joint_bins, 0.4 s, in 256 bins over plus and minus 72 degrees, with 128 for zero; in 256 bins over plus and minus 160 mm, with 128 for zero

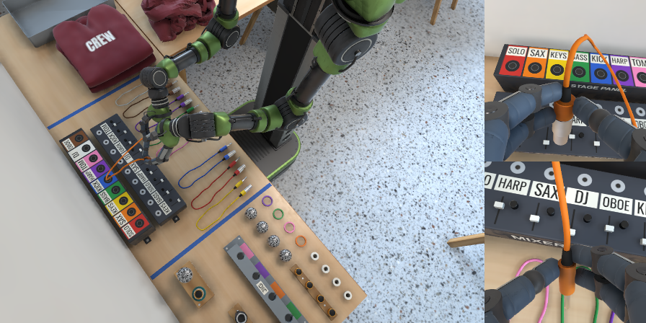R joints -8 -2 103 39 -78 69, 558 -92 871, 57 5 -82, 25 -96 10, 7, tips 0 -12 144, 12 11 146, -12 13 146. L joints -17 3 113 30 -63 87, 622 39 1010, 77 0 -64, 0 -100 0, 9, tips 0 14 144, 12 -10 147, -12 -14 145. Torso joints 664. Base. Camera 695 475 2020, -29 -22 -93, -77 63 9

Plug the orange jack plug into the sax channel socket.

124 129 125 133 157 113 1 128 128 128 128 128 128 128 128 128 137 133 115 143 144 100 0 128 128 128 128 128 128 128 128 128 128 128 128 128
